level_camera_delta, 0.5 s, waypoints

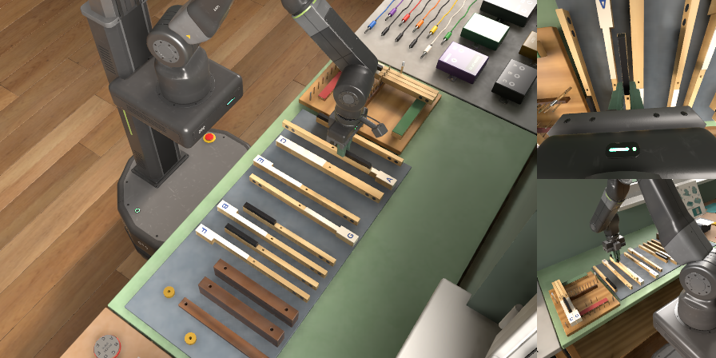R 181 1168 879, 0 100 0, -59 0 -81, 10. Base. Camera 1258, -1 83 56, 100 1 0

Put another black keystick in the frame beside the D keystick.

R511451529500472501490 B500500500
